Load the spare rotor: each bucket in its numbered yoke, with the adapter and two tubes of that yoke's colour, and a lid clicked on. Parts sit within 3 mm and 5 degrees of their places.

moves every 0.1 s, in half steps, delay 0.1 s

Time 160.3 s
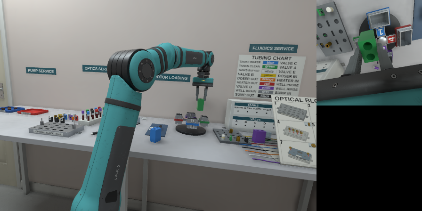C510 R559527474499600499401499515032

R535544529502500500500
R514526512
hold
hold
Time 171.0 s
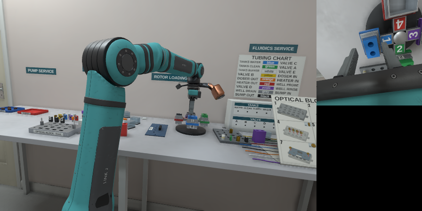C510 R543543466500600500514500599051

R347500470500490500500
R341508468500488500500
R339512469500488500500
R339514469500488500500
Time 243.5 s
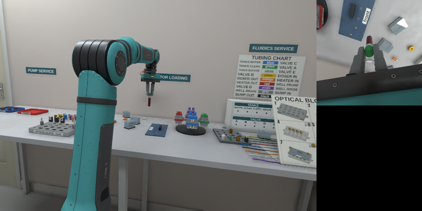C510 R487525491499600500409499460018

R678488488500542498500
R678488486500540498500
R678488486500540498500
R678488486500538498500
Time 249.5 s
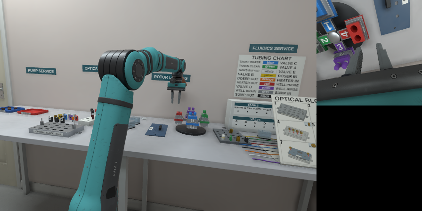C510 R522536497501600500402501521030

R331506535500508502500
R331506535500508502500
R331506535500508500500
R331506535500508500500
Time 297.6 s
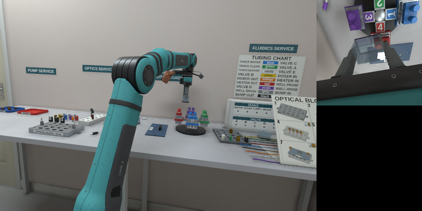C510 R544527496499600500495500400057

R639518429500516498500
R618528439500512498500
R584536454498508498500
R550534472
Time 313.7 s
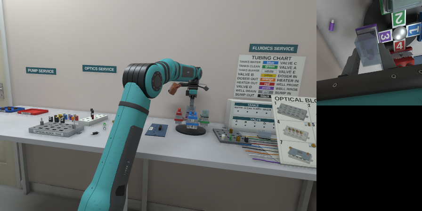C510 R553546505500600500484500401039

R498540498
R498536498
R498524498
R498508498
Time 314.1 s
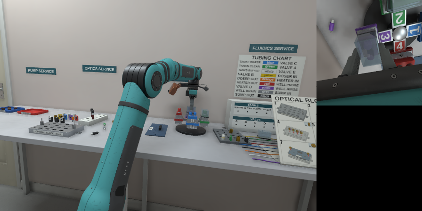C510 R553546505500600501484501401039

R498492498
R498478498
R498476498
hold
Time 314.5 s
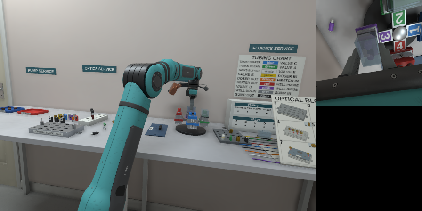C510 R553546505500600500484500401039

R497486494
hold
hold
R497506496
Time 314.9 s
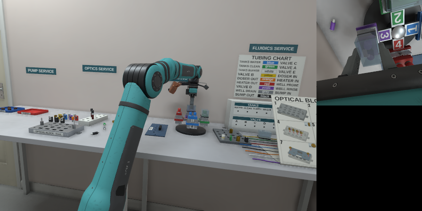C510 R553544505500600500484500401039

R497514496
R498514498
hold
hold
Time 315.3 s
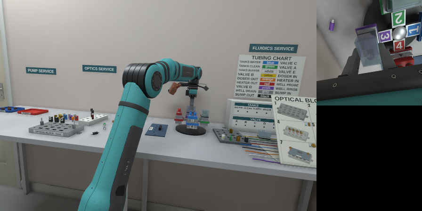C510 R553546505500600500484500401039

hold
R498498498500500500536
hold
hold
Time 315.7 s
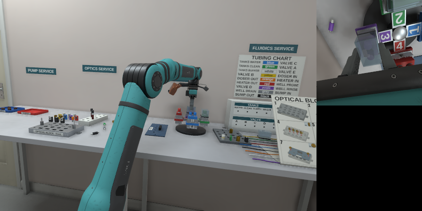C510 R553546505500600500484500401049

hold
R499492496
R499470496
R495446497
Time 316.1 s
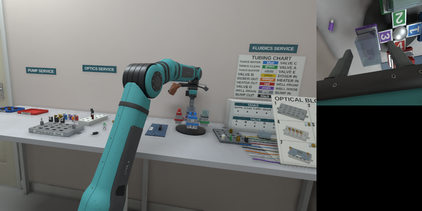C510 R553546505500600500484500401075

R479430493500502500500
R453432487500504500500
R413456477500510500500
R378482471500514500500
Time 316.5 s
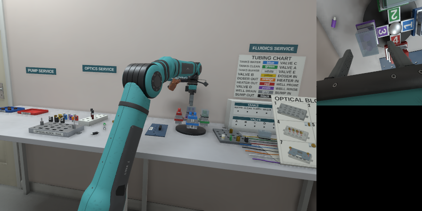C510 R551537504500600500483500401075

R351508465500518500500
R338522461500522500500
R334530460500524500500
R334532460500526502500
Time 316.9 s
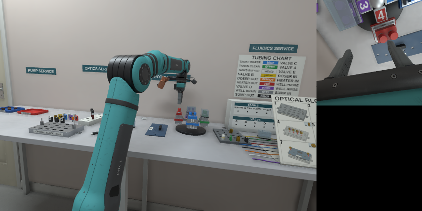C510 R533536500500600500476500403075

R334532460500528502500
R334532460502528502500
R332530460502528502500
R332530460502526502500
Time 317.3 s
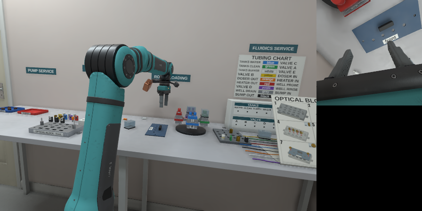C510 R503543494500600499460500408075

R332530460500526502500
R334534460500524502500
R342540462500522502500
R357548464500518502500
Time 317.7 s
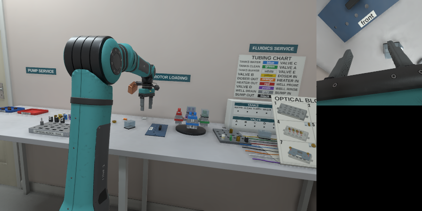C510 R476548487500600500447500415075

R393556474500514502500
R430556483
R466542491
R485522496500502500500
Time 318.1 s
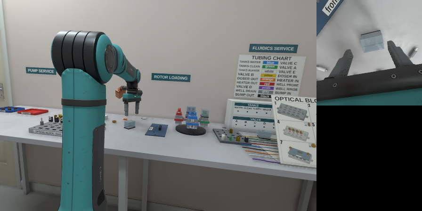C510 R456557483500600500439500421075

hold
hold
hold
hold
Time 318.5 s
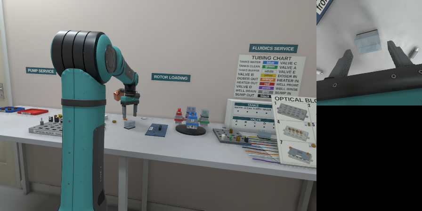C510 R454560482500600500439500421075

hold
R502498498
R502500498
hold
hold
R502498498
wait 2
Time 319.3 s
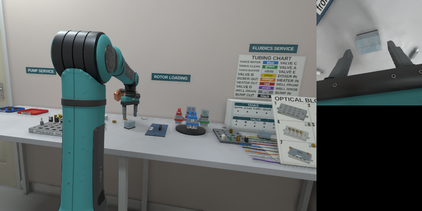C510 R455560482500600500439500421075

hold
R498508500500498502500
R496518503500496502500
R496538503
R498548500
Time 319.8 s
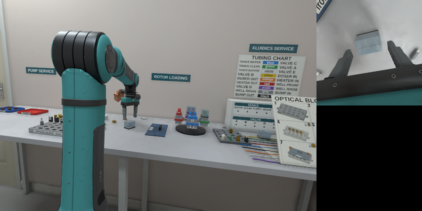C510 R455562483500600500440500420075

R500548498
R500538498
hold
R500508498
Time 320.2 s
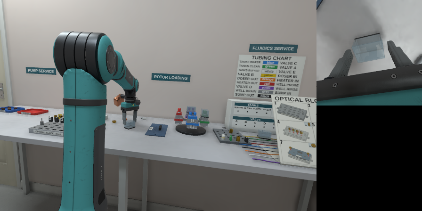C510 R455569483499600500440500420075

hold
hold
hold
R500498498500500500460
R500498498500500500460
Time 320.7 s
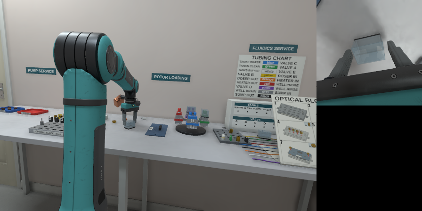C510 R455570483499600500440500420075

R500498498500500500460
R500498498500500500490
R500486498500500500490
R500464498500500500490
R504430499502498500500
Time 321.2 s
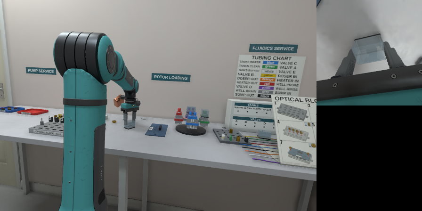C510 R455570483499600500440499420057

R512396500502494500500
R537380502500488500500
R569378503500482500500
R604396506500478500500
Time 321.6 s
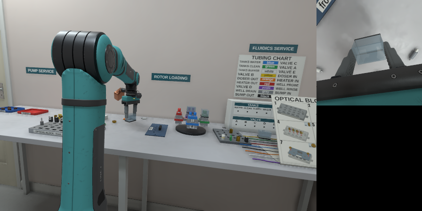C510 R456557483499600501442500418057

R629418508500476498500
R645440509500474498500
R653454510498472498500
R657460509500470498500
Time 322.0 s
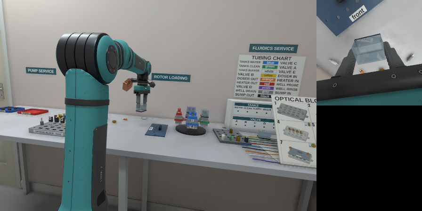C510 R475542485499600500453500412057

R657462509500470498500
R657464509500470498500
R657464509500472498500
R653468508500476498500
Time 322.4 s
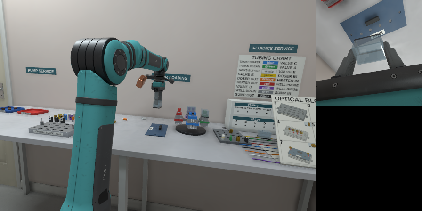C510 R500536487499600500469500405057

R647474507500480498500
R623490507500484498500
R592510506500488498500
R555520501500492498500
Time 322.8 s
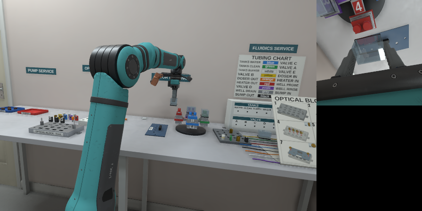C510 R524532488499600500481500402057

hold
R508506497
R500500498500500500500
hold
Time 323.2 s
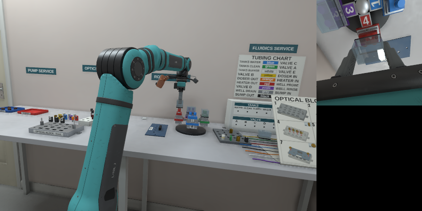C510 R531534489500600500485500401057

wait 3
R498496498
R496496499
hold
hold
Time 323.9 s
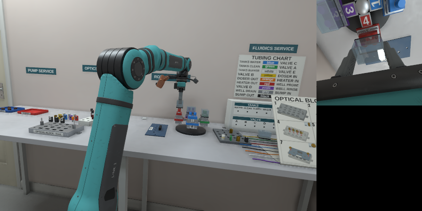C510 R531535489499600500485499401057

hold
hold
R499502496
R499508496
R499528496
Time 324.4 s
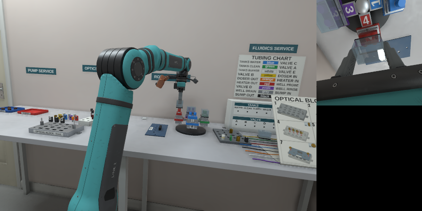C510 R531535489499600500485499401057

R499544496
R497550496
R497542496
R497530496
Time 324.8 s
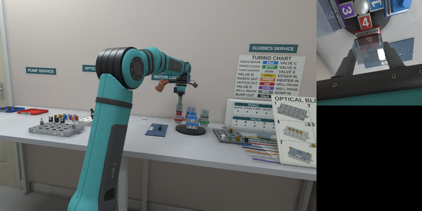C510 R531541489499600499485499401057

R498520498
hold
R498504498
hold
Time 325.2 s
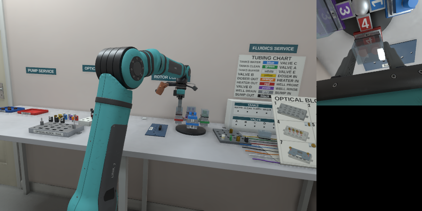C510 R531546489500600500485499401057

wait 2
R498508498
R498520498
R498530498
R498538498
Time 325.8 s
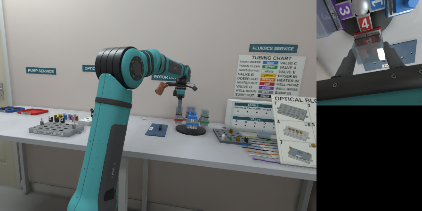C510 R531546489500600500485500401057

R498540498
R498536498
R498524498
R498508498
